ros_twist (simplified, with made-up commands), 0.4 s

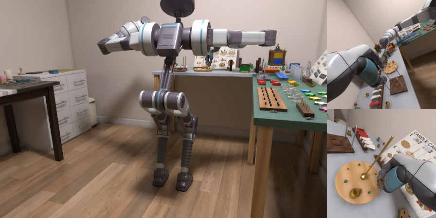R 711 -150 866, 9 6 -99, 76 64 11, 8, tips 21 44 153, 33 70 154, 9 75 154. L 573 241 1088, 7 -37 -93, -19 91 -38, 32, tips 21 -32 153, 30 -84 155, 6 -84 154. Base. Camera -1533 -490 1032, 91 33 -26, 33 -94 -2

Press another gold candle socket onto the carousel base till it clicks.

right_twist: {linear: {x: 0.000, y: 0.002, z: -0.015}, angular: {x: 0.00, y: 0.07, z: 0.00}}
right_gripper: {position: 0.000}
right_thumb: {thumb_x: 0.000, thumb_y: 0.000, thumb_z: 0.000}
right_index: {index_x: 0.000, index_y: 0.000, index_z: 0.000}
right_middle: {middle_x: 0.000, middle_y: 0.000, middle_z: 0.000}
left_twist: {linear: {x: 0.000, y: 0.000, z: 0.000}, angular: {x: 0.00, y: 0.00, z: 0.00}}
left_gripper: {position: 0.031}
left_thumb: {thumb_x: 0.000, thumb_y: 0.000, thumb_z: 0.000}
left_index: {index_x: 0.000, index_y: 0.000, index_z: 0.000}
left_middle: {middle_x: 0.000, middle_y: 0.000, middle_z: 0.000}
cmd_vel: {linear: {x: 0.000, y: 0.000}, angular: {z: 0.000}}
